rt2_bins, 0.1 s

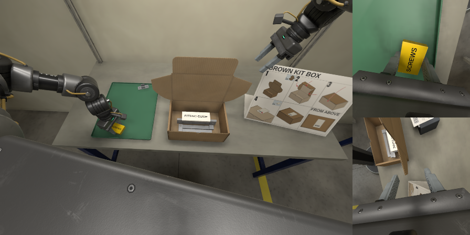R 667 -204 325, -8 41 -91, 98 19 0, 60. L 380 412 20, 0 0 -100, -99 13 0, 49. Base. Head 14 59. Camera 116 16 699, 51 12 -85, 24 -97 0

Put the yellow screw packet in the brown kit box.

0 128 128 128 128 128 128 115 128 128 141 128 128 128 164 128 128 128 128 128
